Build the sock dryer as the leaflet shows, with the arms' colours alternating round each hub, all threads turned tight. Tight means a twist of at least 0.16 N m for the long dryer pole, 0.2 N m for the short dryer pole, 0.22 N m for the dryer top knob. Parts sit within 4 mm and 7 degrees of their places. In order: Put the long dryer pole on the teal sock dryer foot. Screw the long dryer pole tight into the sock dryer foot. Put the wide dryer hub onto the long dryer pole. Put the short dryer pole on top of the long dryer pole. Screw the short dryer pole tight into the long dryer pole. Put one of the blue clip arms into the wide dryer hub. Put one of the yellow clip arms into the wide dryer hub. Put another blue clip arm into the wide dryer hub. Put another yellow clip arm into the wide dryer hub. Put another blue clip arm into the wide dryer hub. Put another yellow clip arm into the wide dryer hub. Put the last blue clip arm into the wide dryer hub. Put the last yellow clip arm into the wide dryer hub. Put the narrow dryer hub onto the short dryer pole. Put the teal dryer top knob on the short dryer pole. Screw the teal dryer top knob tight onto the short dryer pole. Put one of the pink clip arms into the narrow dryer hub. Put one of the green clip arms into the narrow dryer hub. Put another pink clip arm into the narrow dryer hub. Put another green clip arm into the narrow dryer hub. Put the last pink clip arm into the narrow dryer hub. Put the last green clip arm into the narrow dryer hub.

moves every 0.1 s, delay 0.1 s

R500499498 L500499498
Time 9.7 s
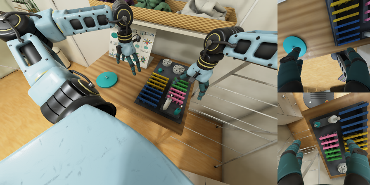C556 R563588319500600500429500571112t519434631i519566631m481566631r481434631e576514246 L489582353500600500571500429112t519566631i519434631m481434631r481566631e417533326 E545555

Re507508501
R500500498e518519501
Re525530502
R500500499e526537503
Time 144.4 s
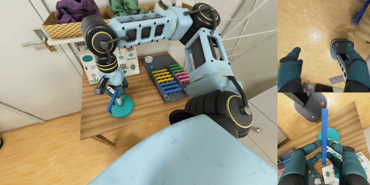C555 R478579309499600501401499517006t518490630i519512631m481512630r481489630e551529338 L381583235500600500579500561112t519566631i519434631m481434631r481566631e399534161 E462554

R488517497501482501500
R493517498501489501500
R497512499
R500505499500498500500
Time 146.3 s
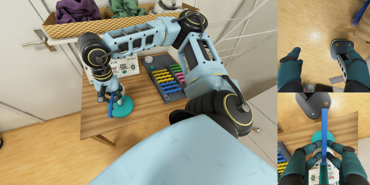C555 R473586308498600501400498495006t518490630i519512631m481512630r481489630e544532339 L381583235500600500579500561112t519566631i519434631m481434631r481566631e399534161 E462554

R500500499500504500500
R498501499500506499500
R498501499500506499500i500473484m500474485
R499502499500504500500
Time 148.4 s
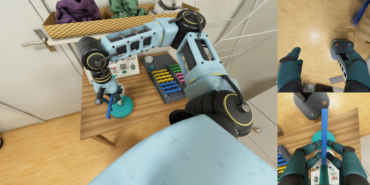C555 R472589308498600502400498502006t518490630i519512630m481511630r481489630e543532339 L381583235500600500579500561112t519566631i519434631m481434631r481566631e399534161 E462554

R501501499r500525486
R500501498
R501502497
R502501498i500472483m500474485r500524487
R503500499
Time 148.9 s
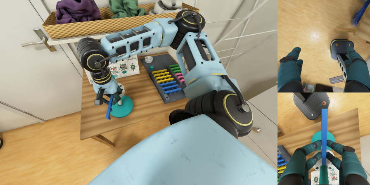C555 R472589308498600502400498502006t518490631i519512630m481511630r481489630e542532339 L381583235500600500579500561112t519566631i519434631m481434631r481566631e399534161 E462554

R504500499
R504501500
R503501501
Rt500517492i500473484
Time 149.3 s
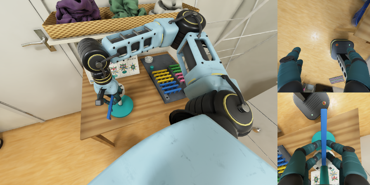C555 R473589307498600502400498502006t518490631i519512630m481511630r481489630e543532339 L381583235500600500579500561112t519566631i519434631m481434631r481566631e399534161 E462554

R502501502
R501501503
hold
R500501501
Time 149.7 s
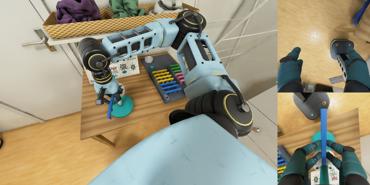C555 R472589308498600502400498502006t518490631i519512630m481511630r481489630e543533339 L381583235500600500579500561112t519566631i519434631m481434631r481566631e399534161 E462554

R500501500
R500501500m500475486r500523488
R500500499
R501500499
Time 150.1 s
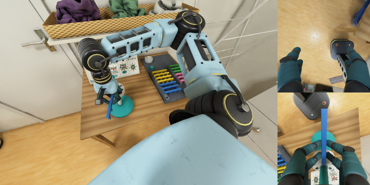C555 R472589308498600501400498502006t518490631i519512630m481511630r481489630e542533339 L381583235500600500579500561112t519566631i519434631m481434631r481566631e399534161 E462554

R503500499
hold
hold
Rt500516492i500474485
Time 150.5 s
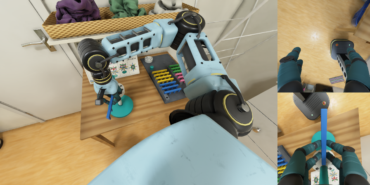C555 R472590308498600501400498502006t518490631i519512630m481511630r481489630e543533339 L381583235500600500579500561112t519566631i519434631m481434631r481566631e399534161 E462554

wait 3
R501500499
R501501499
R501502500
R501503500
